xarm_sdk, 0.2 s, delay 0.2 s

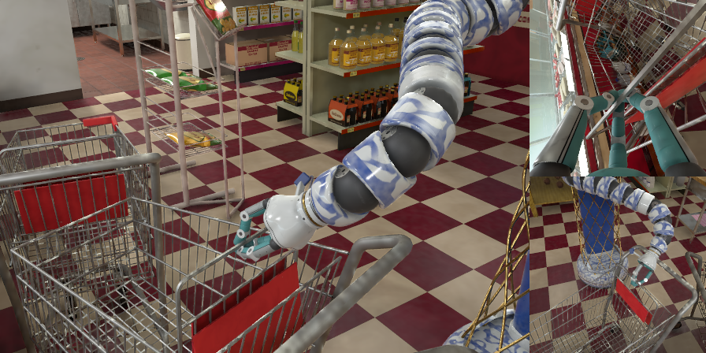R 937 -75 926, 39 -70 -60, -18 58 -79, 0, tips 0 -5 146, 6 3 147, -4 4 148. Camera 1311 603 1402, -48 -77 -42, -84 54 -2
arm.set_servo_cartesian([936.9, -74.7, 926.0, -127.0, 5.8, -154.8])
arm.set_gripper_position(0)
arm.move_thumb(0.0, -5.0, 145.7)
arm.move_index(5.5, 3.2, 147.1)
arm.move_middle(-4.4, 4.0, 147.7)

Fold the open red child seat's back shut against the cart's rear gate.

arm.set_servo_cartesian([922.5, -32.7, 919.6, -128.0, 5.4, -155.3])
arm.set_gripper_position(235)
arm.move_thumb(0.0, 19.2, 128.6)
arm.move_index(-26.9, -15.3, 117.1)
arm.move_middle(28.2, -16.1, 116.4)
